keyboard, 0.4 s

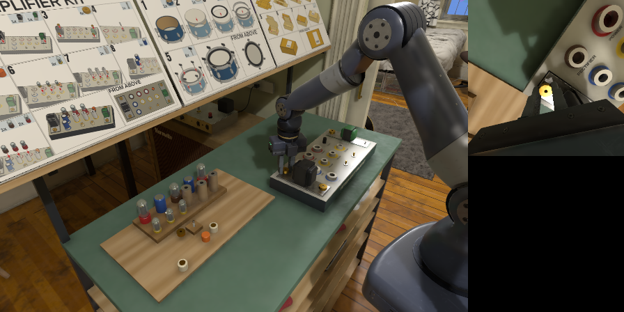R 159 575 814, 0 100 0, 98 0 21, 23. Base. Camera 647, -1 54 84, 100 2 0

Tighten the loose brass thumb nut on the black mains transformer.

> f1 e48 x11
